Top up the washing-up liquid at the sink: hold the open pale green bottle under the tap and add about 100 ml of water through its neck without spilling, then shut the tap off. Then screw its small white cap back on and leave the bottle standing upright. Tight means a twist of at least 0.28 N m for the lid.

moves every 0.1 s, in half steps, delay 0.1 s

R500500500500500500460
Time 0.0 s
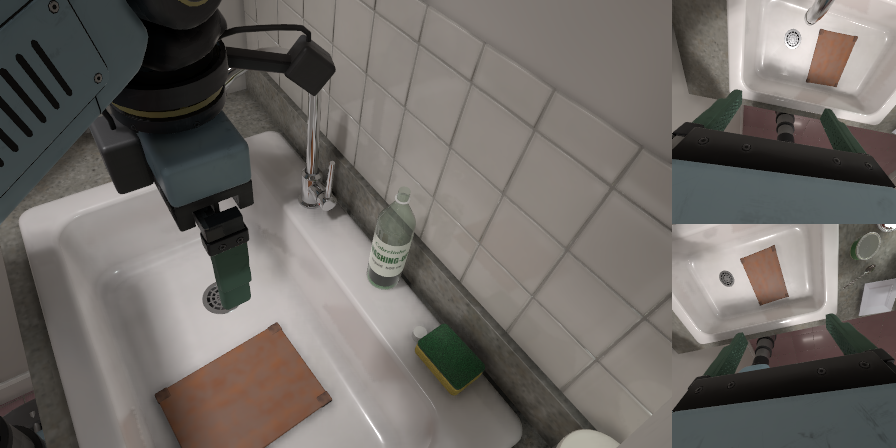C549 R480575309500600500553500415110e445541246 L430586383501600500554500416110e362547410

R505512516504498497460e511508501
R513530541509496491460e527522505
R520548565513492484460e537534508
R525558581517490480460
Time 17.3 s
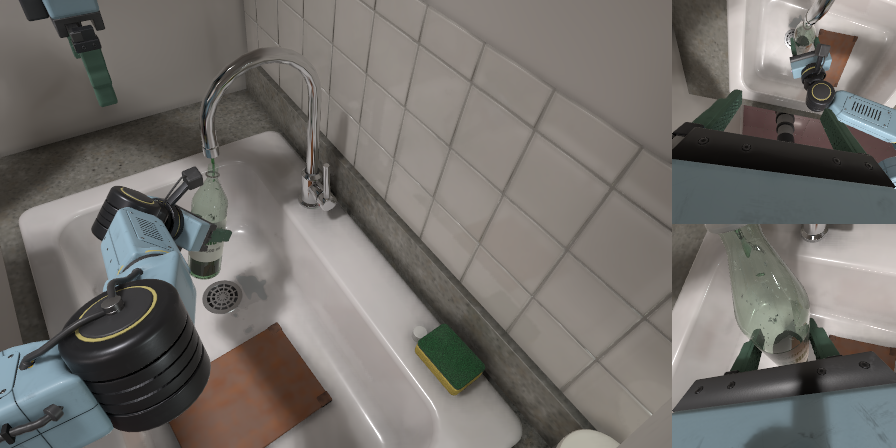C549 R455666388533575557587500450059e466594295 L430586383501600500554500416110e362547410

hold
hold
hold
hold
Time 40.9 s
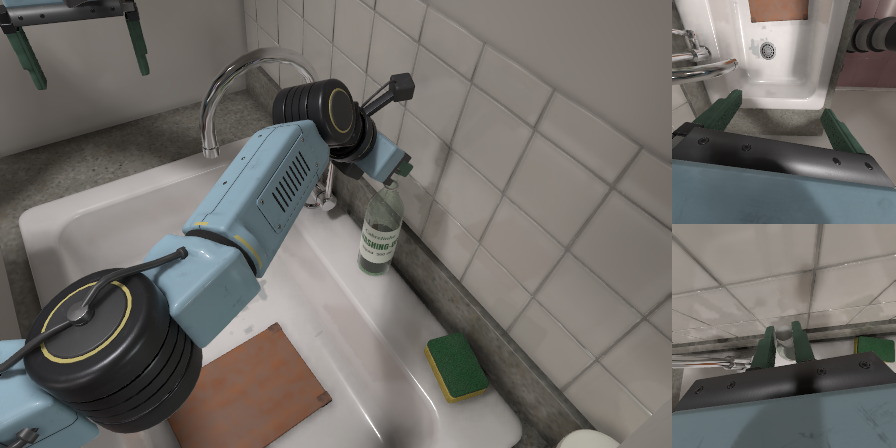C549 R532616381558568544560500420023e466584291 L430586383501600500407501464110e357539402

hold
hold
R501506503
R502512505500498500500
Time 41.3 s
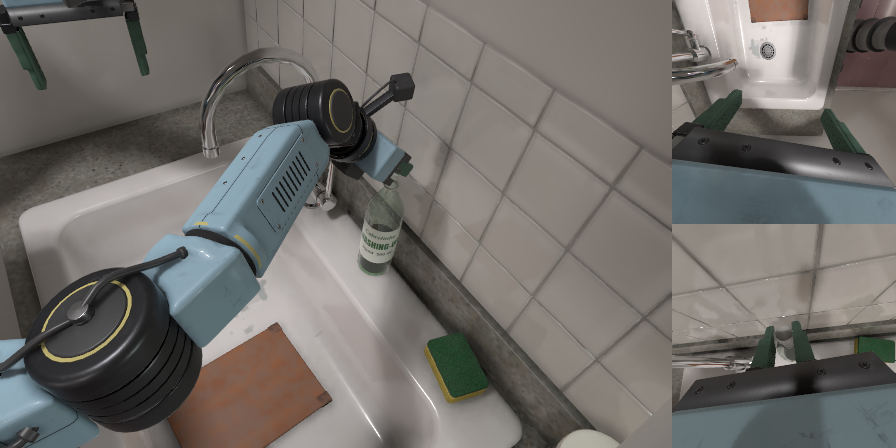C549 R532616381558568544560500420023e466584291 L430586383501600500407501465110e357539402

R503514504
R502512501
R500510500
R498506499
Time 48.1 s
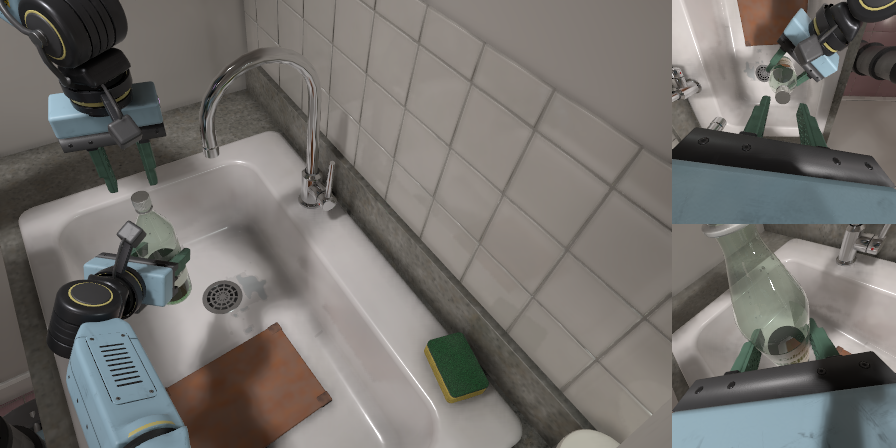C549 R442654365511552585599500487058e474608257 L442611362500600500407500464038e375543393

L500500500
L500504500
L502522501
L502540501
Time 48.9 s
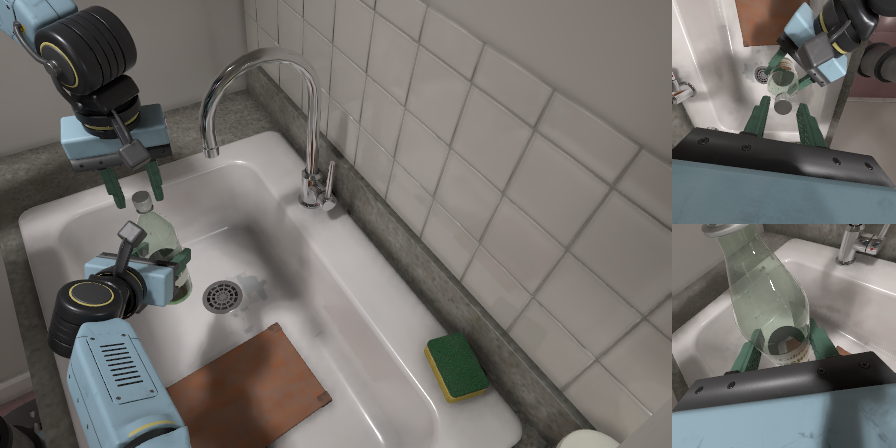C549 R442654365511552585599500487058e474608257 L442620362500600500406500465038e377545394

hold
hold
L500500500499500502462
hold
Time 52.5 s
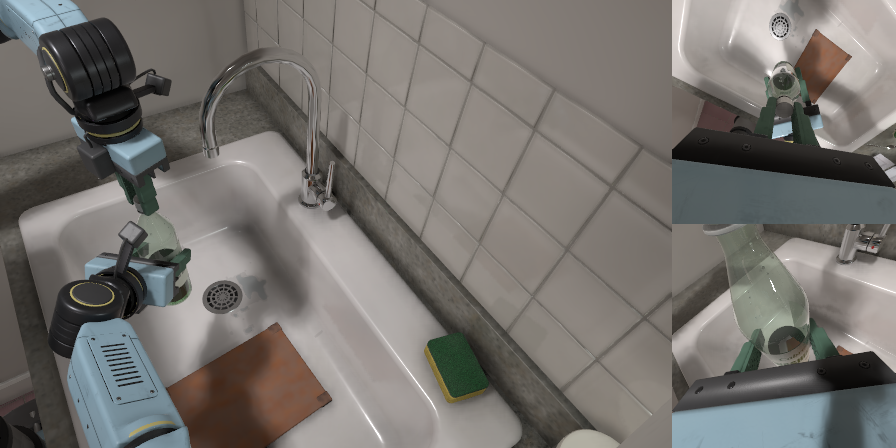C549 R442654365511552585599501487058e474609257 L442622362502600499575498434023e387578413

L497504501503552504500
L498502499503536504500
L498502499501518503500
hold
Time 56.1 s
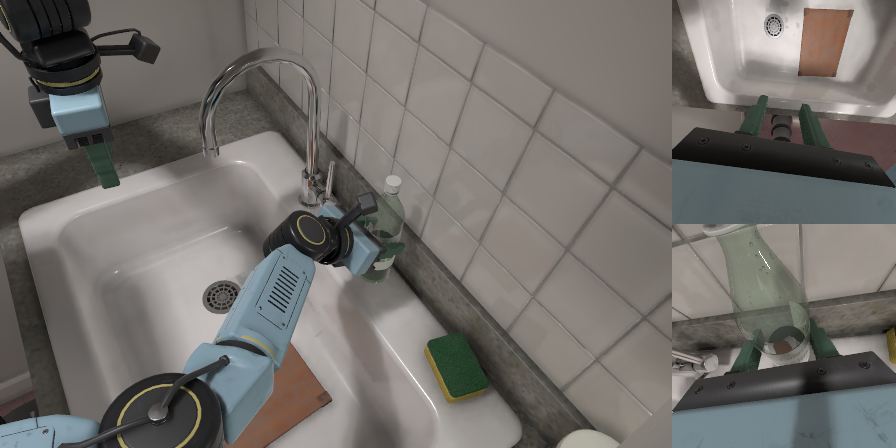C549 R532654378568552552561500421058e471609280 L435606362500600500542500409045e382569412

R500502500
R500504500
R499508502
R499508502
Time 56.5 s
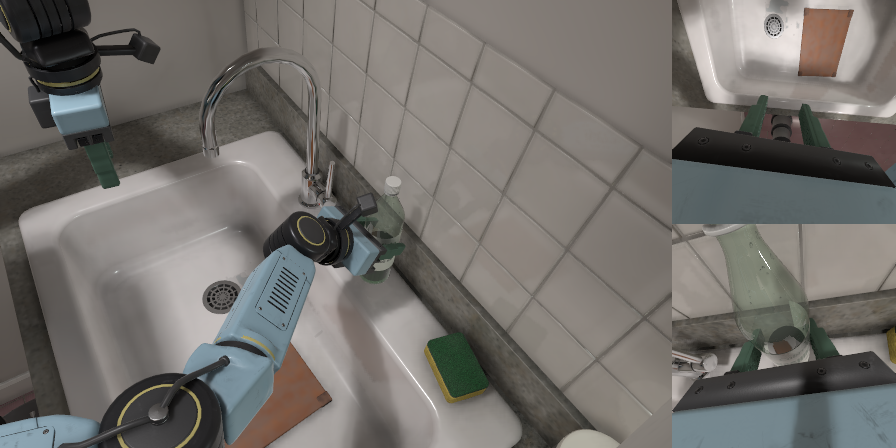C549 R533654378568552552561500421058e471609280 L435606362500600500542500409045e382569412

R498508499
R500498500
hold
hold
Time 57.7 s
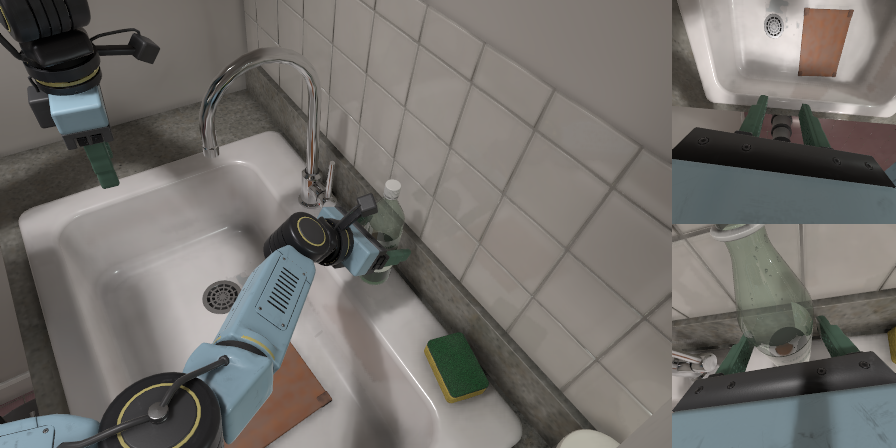C549 R533655378568551553561500421086e471609280 L435606362500600500542500409045e382569412

R474494482
R455486465
R440480450
R431478446
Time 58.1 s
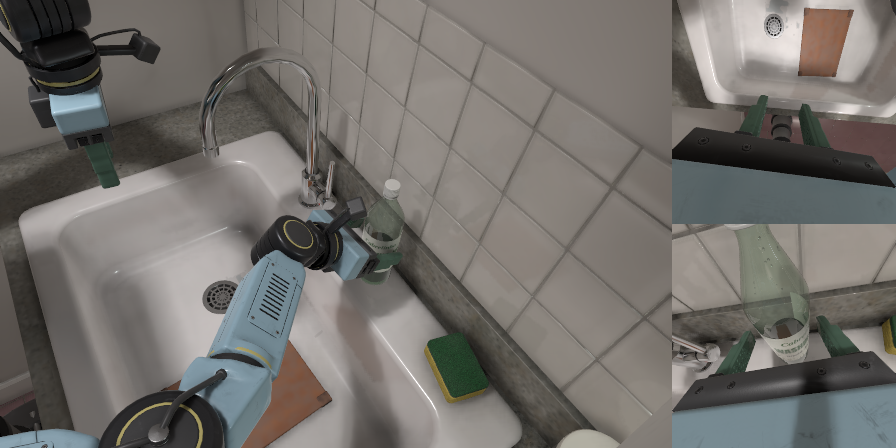C549 R529654375568552553561500421086e473608274 L435606362500600500542500409045e382569412

R430478447
R438480454
R453486464
R471492478
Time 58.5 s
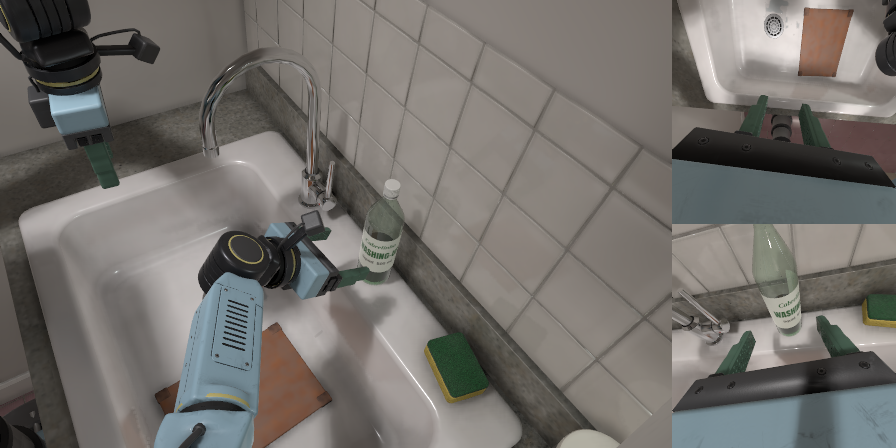C549 R512648363568551553562500421086e474606261 L435606362500600500542500409045e382569412

R487498491
R496500498
hold
hold
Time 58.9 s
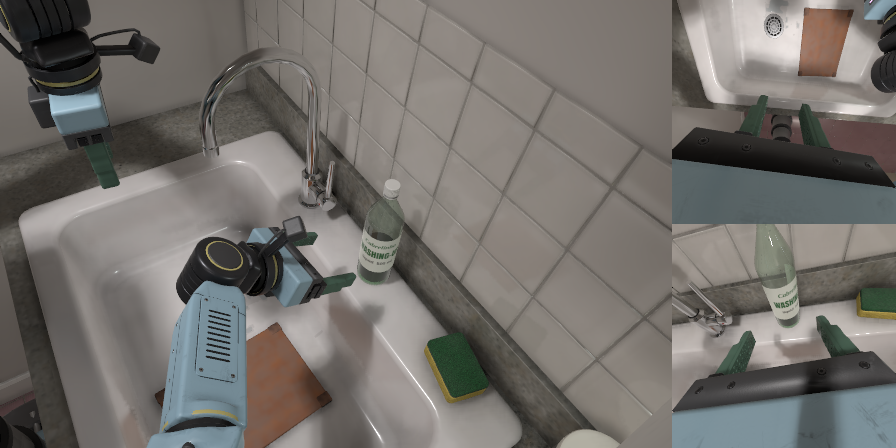C549 R508647360568552553561500421086e474605258 L435606362500600500542500409045e382569412

hold
hold
hold
hold
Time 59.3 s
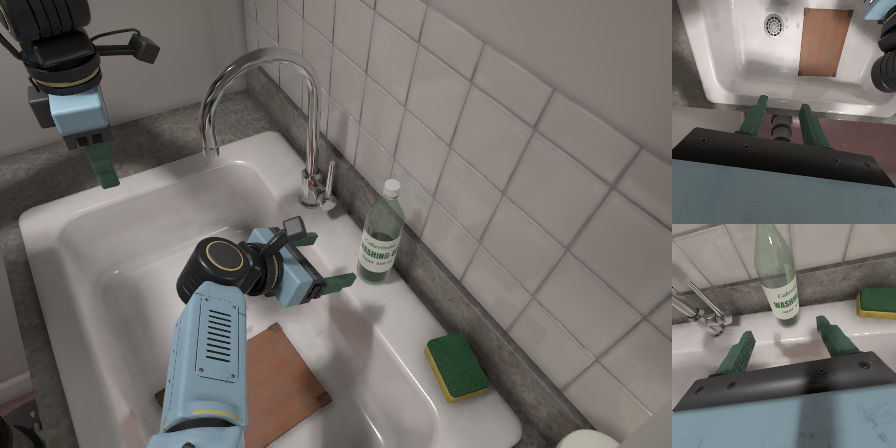C549 R509647360568552552561500421086e474605258 L435606362500600500542500409045e382569412

hold
hold
hold
hold
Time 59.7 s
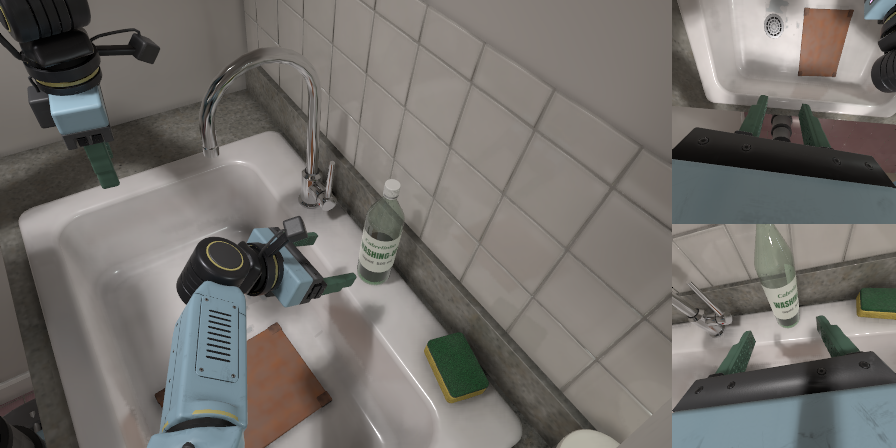C549 R509647360568552552561500421086e474605258 L435606362500600500542500409045e382569412

hold
hold
hold
hold
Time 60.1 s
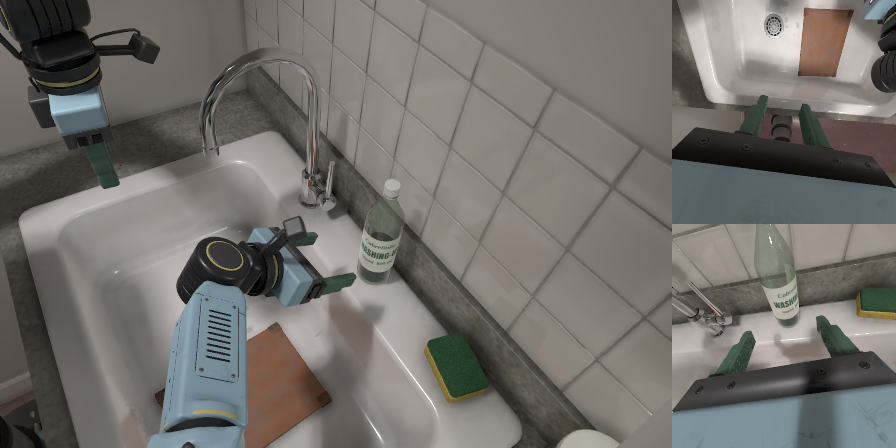C549 R509647360568552552561500421086e474605258 L435606362500600500542500409045e382569412

hold
hold
hold
hold
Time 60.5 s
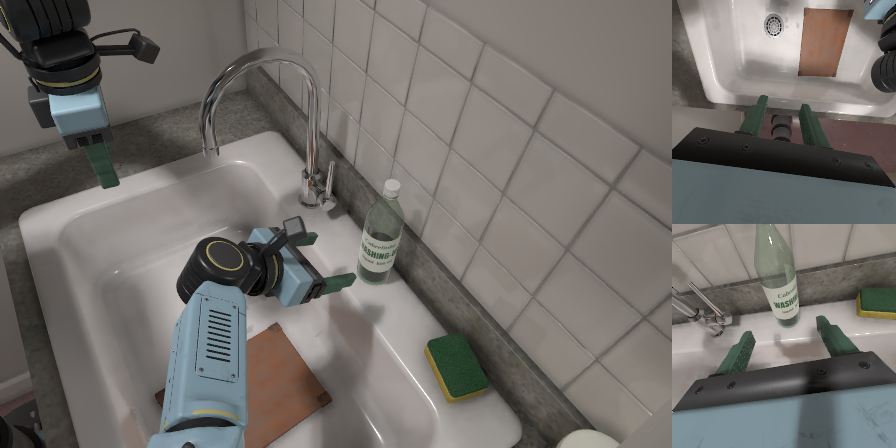C549 R509647360568552553561500421086e474605258 L435606362500600500542500409045e382569412

done
